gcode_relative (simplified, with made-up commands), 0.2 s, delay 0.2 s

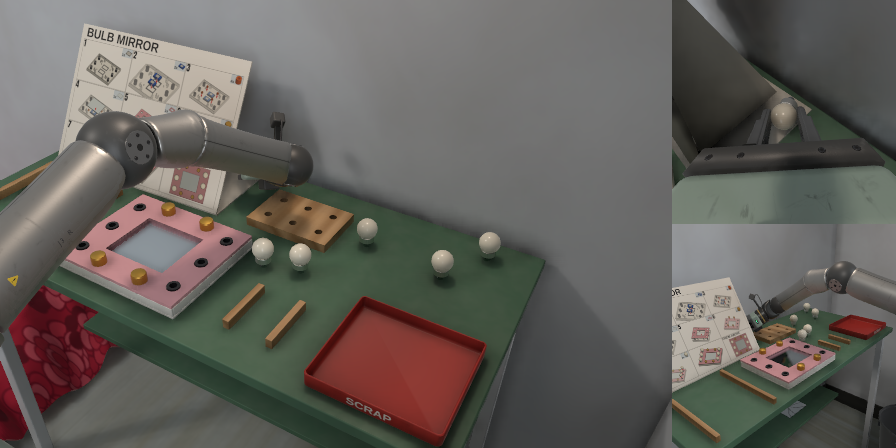R 831 141 38, 48 73 -48, 78 -61 -15, 36. Base. Camera -82 -535 702, 72 37 -58, 48 -88 3

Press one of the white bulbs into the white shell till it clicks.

G91 G1 X-19.4 Y-24.7 Z20.2 A-2.3 B6.9 C-0.6 S24.8
